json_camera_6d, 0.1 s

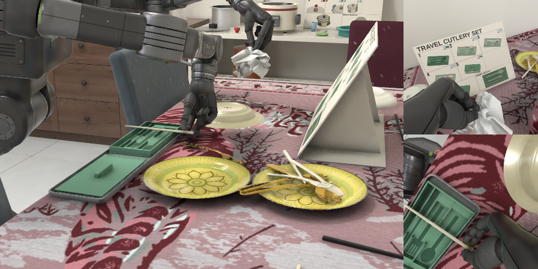R -41 -12 1338, -31 72 -62, 19 69 70, 9, tips 14 34 124, 23 58 126, 6 58 125, -10 42 56, -22 42 51. L 146 -235 1454, -13 99 -10, -94 -9 32, 0, tips 15 -41 125, 24 -50 126, 3 -46 125, -10 -43 56, -22 -42 51. Base. Camera 1197, -1 -95 -32
{"right": {"position": [-0.041, -0.012, 1.338], "rotation": [-0.931, -0.101, 0.351, 0.190, 0.688, 0.701], "gripper": 0.009, "thumb": [0.014, 0.034, 0.124], "index": [0.023, 0.058, 0.126], "middle": [0.006, 0.058, 0.125], "ring": [-0.010, 0.042, 0.056], "little": [-0.022, 0.042, 0.051]}, "left": {"position": [0.146, -0.235, 1.454], "rotation": [-0.303, -0.131, -0.944, -0.944, -0.093, 0.316], "gripper": 0.000, "thumb": [0.015, -0.041, 0.125], "index": [0.024, -0.050, 0.126], "middle": [0.003, -0.046, 0.125], "ring": [-0.010, -0.043, 0.056], "little": [-0.022, -0.042, 0.051]}, "base": [0.000, 0.000, 0.000]}

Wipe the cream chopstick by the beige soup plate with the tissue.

{"right": {"position": [-0.041, -0.012, 1.338], "rotation": [-0.931, -0.101, 0.351, 0.190, 0.688, 0.701], "gripper": 0.014, "thumb": [0.015, 0.032, 0.124], "index": [0.023, 0.062, 0.126], "middle": [0.006, 0.061, 0.125], "ring": [-0.010, 0.041, 0.060], "little": [-0.022, 0.041, 0.054]}, "left": {"position": [0.146, -0.235, 1.454], "rotation": [-0.303, -0.130, -0.944, -0.944, -0.093, 0.316], "gripper": 0.000, "thumb": [0.017, -0.060, 0.117], "index": [0.021, -0.041, 0.122], "middle": [0.005, -0.039, 0.121], "ring": [-0.010, -0.042, 0.056], "little": [-0.021, -0.042, 0.050]}, "base": [0.000, 0.000, 0.000]}
